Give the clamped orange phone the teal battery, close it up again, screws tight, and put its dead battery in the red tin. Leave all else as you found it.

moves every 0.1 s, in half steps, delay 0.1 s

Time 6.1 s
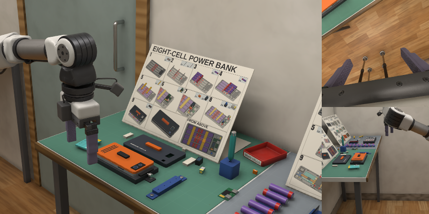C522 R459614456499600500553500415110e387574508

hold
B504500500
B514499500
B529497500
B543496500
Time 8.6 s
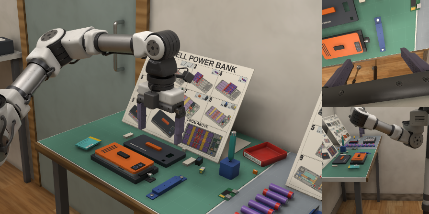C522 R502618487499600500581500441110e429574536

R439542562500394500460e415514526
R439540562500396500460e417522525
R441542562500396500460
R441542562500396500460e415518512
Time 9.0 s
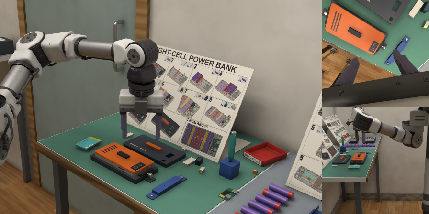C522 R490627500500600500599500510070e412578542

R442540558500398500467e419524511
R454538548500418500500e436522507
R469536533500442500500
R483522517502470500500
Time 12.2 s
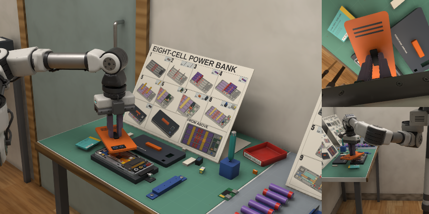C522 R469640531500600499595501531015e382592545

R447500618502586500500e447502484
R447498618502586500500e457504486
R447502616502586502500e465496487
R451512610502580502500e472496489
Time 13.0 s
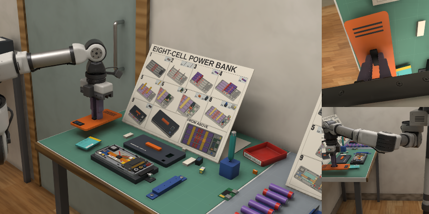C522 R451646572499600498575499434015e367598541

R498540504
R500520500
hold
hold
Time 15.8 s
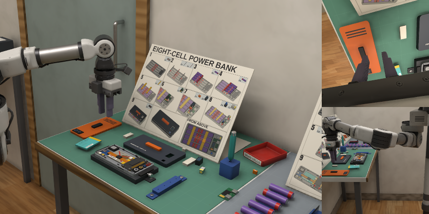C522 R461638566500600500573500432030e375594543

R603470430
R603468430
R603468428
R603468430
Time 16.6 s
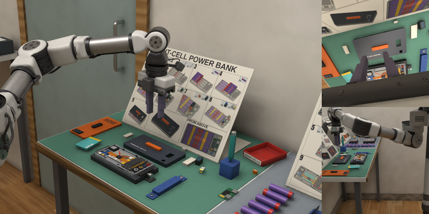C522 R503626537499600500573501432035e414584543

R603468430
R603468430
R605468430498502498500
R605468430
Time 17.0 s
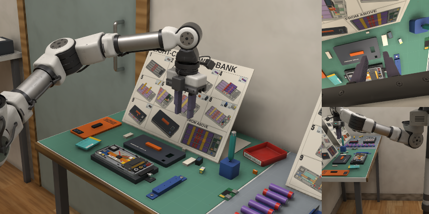C522 R524619523499600500573501432035e437580535

R603470430
R601476432
R593486438
R568516457
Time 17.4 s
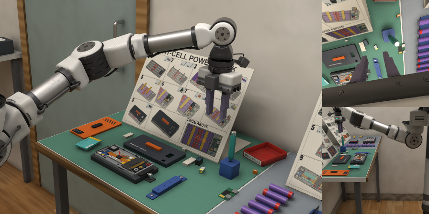C522 R545613509499600499573500432035e458579520

R539540476
R514536495
hold
R500502502
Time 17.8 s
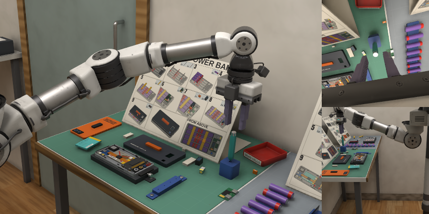C522 R554618502499600499573500431035e467582512

hold
hold
hold
R498526498504498500500
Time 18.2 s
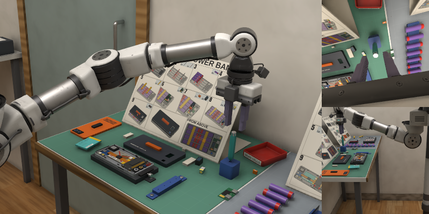C522 R554618502499600499573500431035e467582512

R498556498506498502500
R498582500
R500586502502500500500
R498574502
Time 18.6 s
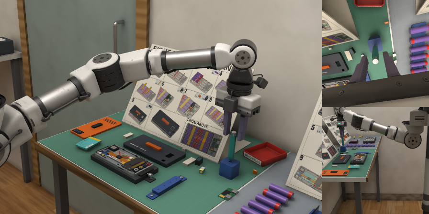C522 R554628502498600502573503432035e466585515

R500554500
R500528500
hold
hold
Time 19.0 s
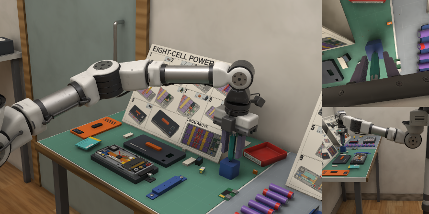C522 R554639502499600503573503432035e466591518

hold
R500500500500500500465
hold
hold
hold
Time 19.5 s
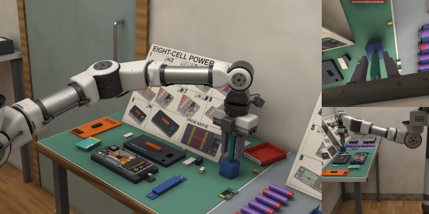C522 R554639502499600503573503432028e466591518

hold
hold
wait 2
R500474500
R498448500
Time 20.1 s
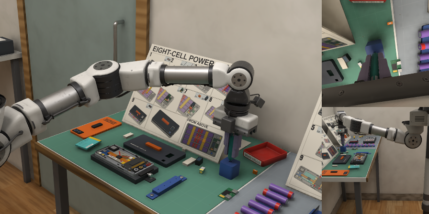C522 R554639502499600503573503432014e466591518

R484430499
R462436502500502500500
R422460507498504502500
R392482507498504502500
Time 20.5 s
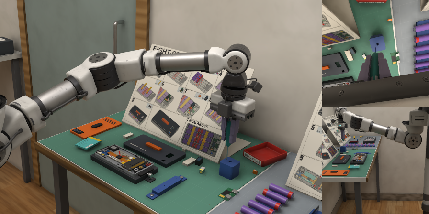C522 R549627503500600503573502431014e463585519

R378502509498504502500
R374504509498506502500e391488566
R374504509498506502500e390490557
R374504509498506502500
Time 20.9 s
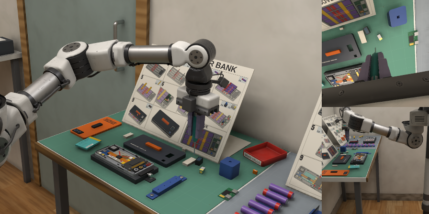C522 R525626504500600502570501429014e443582533

R374506509496504502500
R380508509496504502500
R404516506498504502500
R434526503
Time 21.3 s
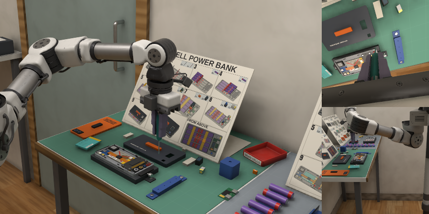C522 R501627506500600500568500427014e420582542

R468522501
R488510501
hold
hold
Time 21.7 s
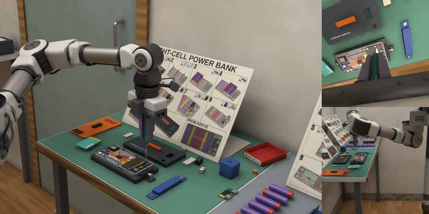C522 R494631507500600500567500426014e413584544

hold
R500506500
R500512500500498500500
R500512502
R500510502500494500500
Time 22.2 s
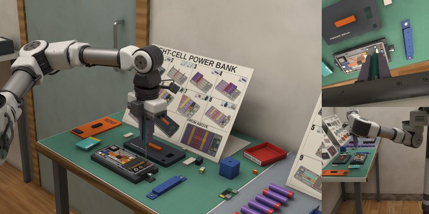C522 R494632507499600500568500427014e413585544

R500506500500476500500
R500502500500450500500
R500500500500418500500
R500500500500392500500e494476492
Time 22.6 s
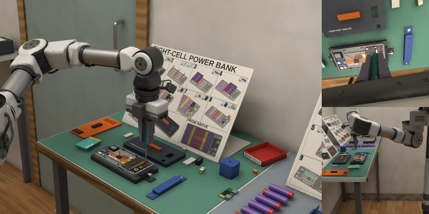C522 R494633507499600500583500444014e412584544

R500500500500380500500e496484494
R500500500500376500500e498498500
R500500500500376500500e500498500
R500500500500374500500e500500500
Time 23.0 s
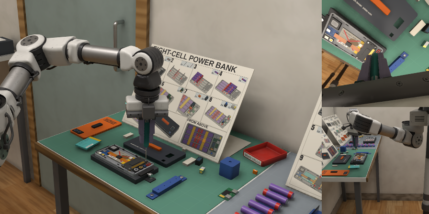C522 R494633507500600500597501525014e411580543

R500500500500374500500e500498498
R500500500500376500500e498504502
R500500500500376500500e500498500
R500500500500376500500e502500500
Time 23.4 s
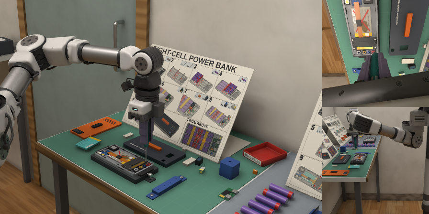C522 R495633507500600499544501590014e411581543

R500500500500376500500e500500500
R500500500500376500500e500502500
R500500500500374500500e498498500
R500500498500374500500e500500500
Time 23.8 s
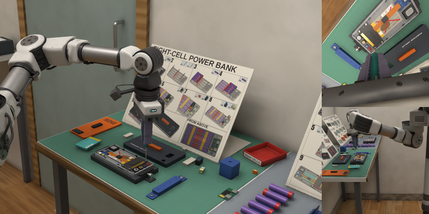C522 R495633507500600500459500591014e411580543

R500500498500376500500e500498500
R500500500498376500500e500502500
R500500500498376500500e498498500
R500500500498374500500e502510504
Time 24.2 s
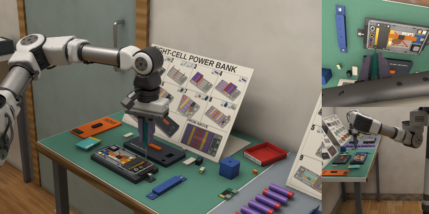C522 R495633507500600500404500527014e411580542

R500500498500376500500e500498500
R500500498500384500500
R500496498
R500492498498494500500
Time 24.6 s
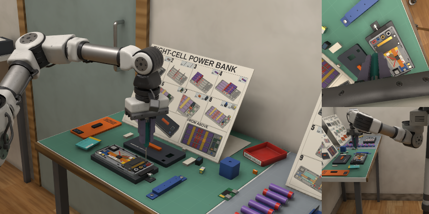C522 R494633507500600500414500448014e411579542

R500490500498558500500
R500492500500598500500e509540514
R500496502500618500500e511538512
R500498500500624500500
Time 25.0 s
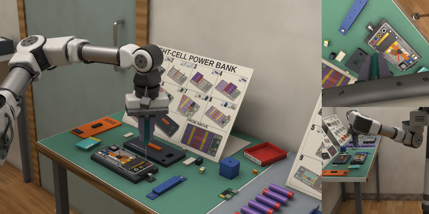C522 R494631507500600499400500490014e411581543

R500500500500624500500
R500500500502624500500
R500500502502624500500e504510502
R500498500500624500500e500506502
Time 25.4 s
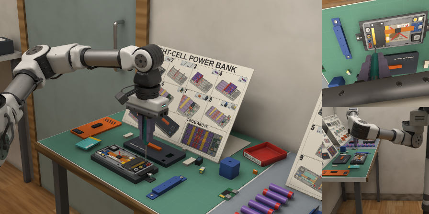C522 R494631507499600500428500570014e414589545

R500498500500624500500e498498500
R500500500500624500500e498500500
R500500500500626500500e498492498
R500498498500626500500e498496500
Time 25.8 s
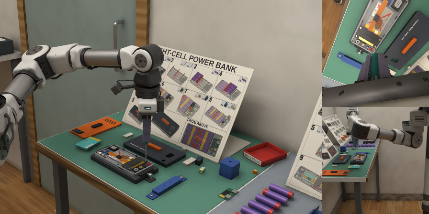C522 R494631507499600500507500600014e414589545

R500498500500624500500e502506502
R500500500500624500500e498500500
R500500500500624500500
R500498500500624500500e498492498
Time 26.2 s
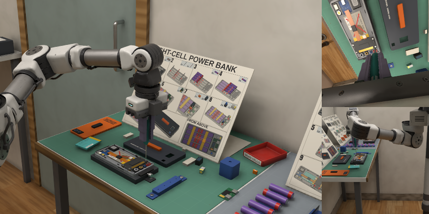C522 R494631507500600500581501559014e414589545

R500500500500626500500
R500500500500626500500e496488498
R500500500500626500500e500500500
R500498502502624500500e498492498
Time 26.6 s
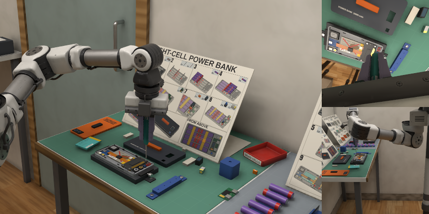C522 R495631507500600499597500476014e414589545

R500498500500624500500e502502500
R500500500500616500500
R500500500500576500500
R500500500502532500500
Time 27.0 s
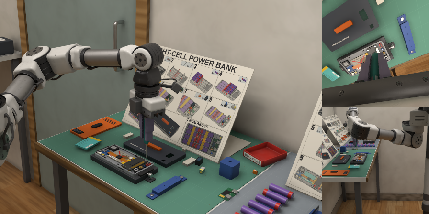C522 R494630507500600499548499412014e414589545

hold
hold
hold
R500508500498502500500
R500512500
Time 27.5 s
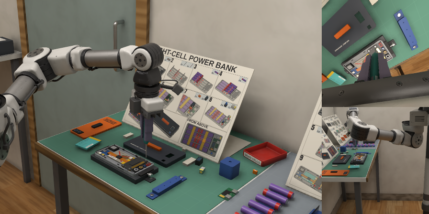C522 R494630507500600500543500410014e415591545

R500514500500502500500
R500510500500498500500
R500506500500478500500
R500504500500452500500
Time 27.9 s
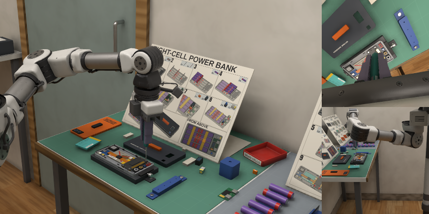C522 R494633507500600499542500409014e414592546

R500504500500418500500
R500502500500392500500
R500502500500378500500e487454487
R500502500500374500500
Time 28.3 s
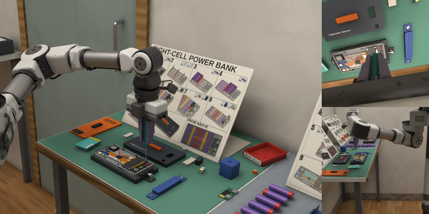C522 R494633507500600500581500441014e413587545

R500502500498374500500e493464488
R500502500500376500500e498488496
R500502500500376500500e500500500
R500502500500376500500e502502500
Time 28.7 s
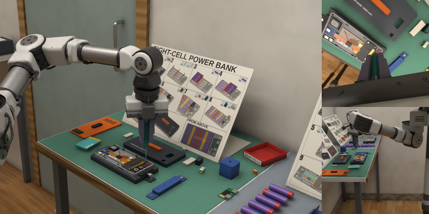C522 R494633507500600500594500535014e411581543

R500502500498374500500e500500500
R500502500498374500500e500500500
R500502500500376500500e498502502
R500502500500376502500e502500500
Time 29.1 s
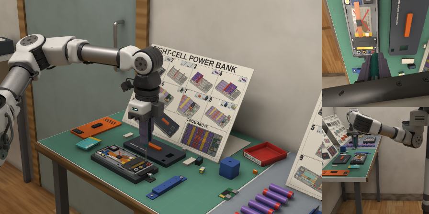C522 R494633507500600499543501590014e411580543

R500502500500376502500e502500500
R498502500500374500500e500502500
R498502500500376500500e498502502
R498502500498376500500e500502500
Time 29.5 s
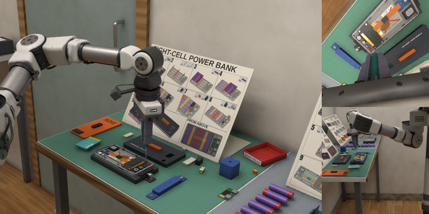C522 R495633507500600500459500591014e411580542

R500502500498376502500e502500500
R500502498500374502500e502500500
R500502498500374502500e502500500
R498502498500384500500e500504502
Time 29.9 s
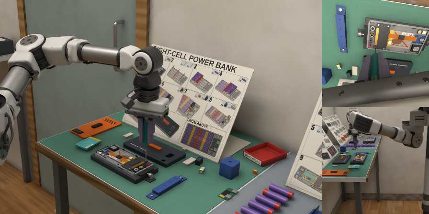C522 R494633507500600499404500527014e411580542

R500498500
R500494500498494500500
R500490500498556502500
R500492498500598500500
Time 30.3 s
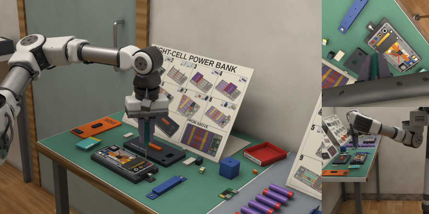C522 R494632507500600499402500480014e411581543

R500494500500620500500e510528508
R500498500500624500500
R500498500500624500500
R500500500500626498500e504514502
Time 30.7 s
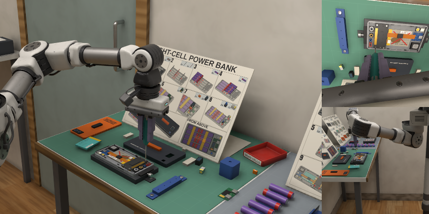C522 R494631507499600499415500552014e413586544

R500500500500626498500
R500498500502624500500e500498500
R500500500500624500500e500498500
R500500500500624500500e496488498
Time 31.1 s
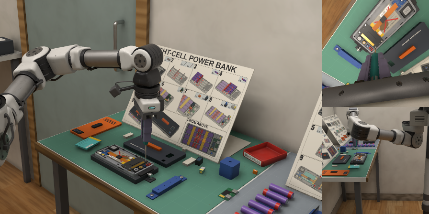C522 R494631507500600499485501599014e414590545

R500500500500624500500e498498500
R500498500500626500500e502502500
R500498500500626500500e500500500
R500498500500624500500
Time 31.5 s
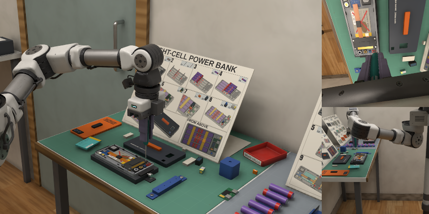C522 R494631507499600499566501575014e414589545

R500500500500624500500e498496500
R500500500500624500500
R500498500500624500500e498492498
R500500500500626500500e500502500
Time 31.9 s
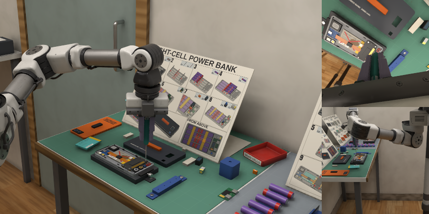C522 R494631507499600499600501498014e414589545

R500500500500626500500e494488498
R500500500500624500500e500500500
R500498500502624500500e500504502
R500500500500618500500e506514502
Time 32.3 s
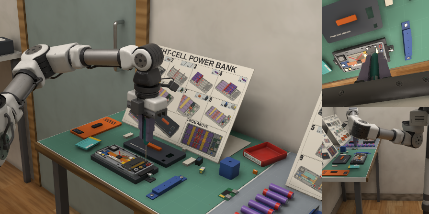C522 R494631507499600499562500422014e414588545

R500500500500578500500
R500500500
hold
R500500500500500500500
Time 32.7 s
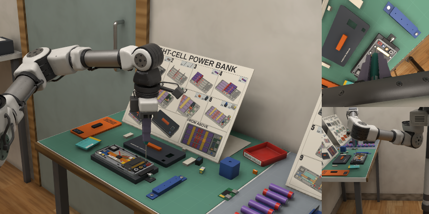C522 R494631507499600499511499401014e414590545

hold
hold
R500504500500492500500
R500510500500486500500
R500512500
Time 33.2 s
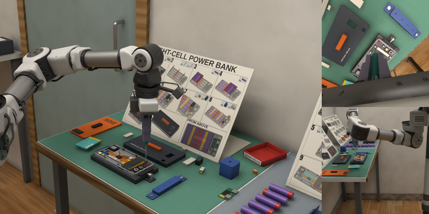C522 R494631507499600499514499401014e414591545

R500510500500492500500
R500506500500476500500
R500504500500452500500
R500502500500420500500
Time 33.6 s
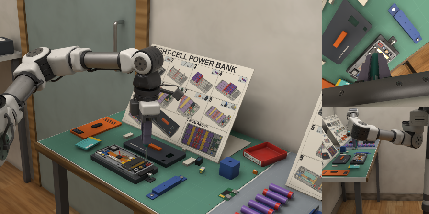C522 R494633507499600499528500404014e414590545

R500502500500396500500
R500502500500382500500
R500502500500380500500
R500502500500380500500e494474492
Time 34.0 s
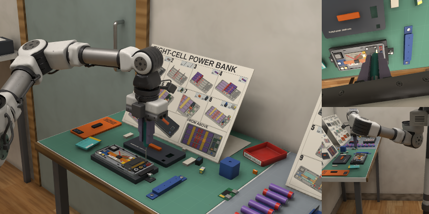C522 R494633507500600500584500446014e412584544

R500502500500380500500e498486496
R500502500498380500500e502506502
R500502500498380500500e500500500
R500502500500380500500e500496498
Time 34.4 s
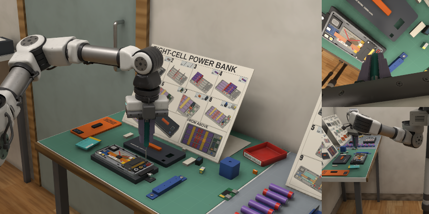C522 R494633507500600499596500527014e411581543

R500502500500380502500e500496498
R500502500500380500500e502502500
R500502500500380500500e500504502
R500502500500380500500e500502502
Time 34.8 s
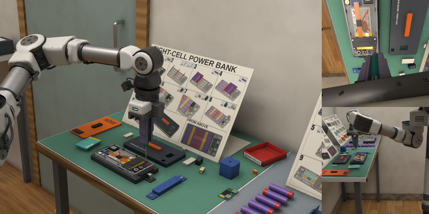C522 R495633507500600500544500590014e411580542

R500502500498380500500e500502500
R500502500498380500500e500502500
R500502500500380500500e502504500
R500502500500380502500e502504502
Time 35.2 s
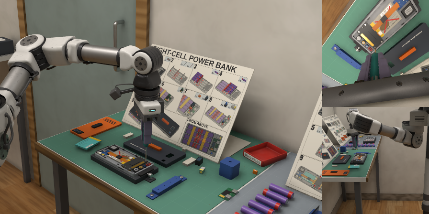C522 R494633507500600499463501593014e411580543

R500502500500380502500e502502502
R498502500500380500500e498492498
R498502498500380500500e500500500
R500502498500380500500e498496498
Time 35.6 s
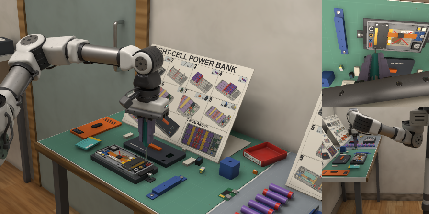C522 R494633507500600500406500534014e411580543

R500502500498380502500e504504500
R500502500498380502500e500494498
R500502498500390500500
R500498498500436500500
